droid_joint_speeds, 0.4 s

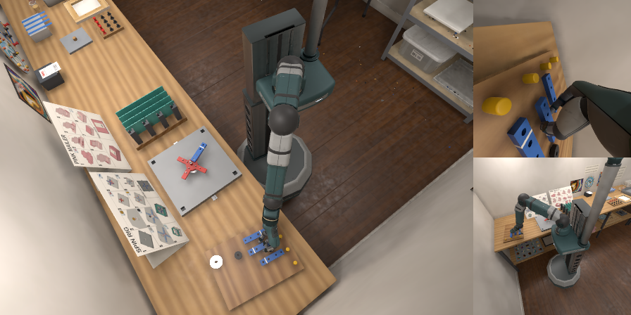R joints 34 62 96 -27 -50, 582 -373 839, 3 -58 -82, 100 6 0, 9, tips 15 29 124, 15 63 125, 6 44 65. Torso joints 720. Base. Camera 728 -453 2100, -41 10 -90, 40 91 -8

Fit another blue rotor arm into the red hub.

[0.00, -0.18, 0.10, 0.09, 0.00, 1.00, -0.002, -0.017, 0.007, -0.003, 0.018, 0.007, 0.000, 0.003, -0.002, 0.000, 0.000, 0.000, 0.000]
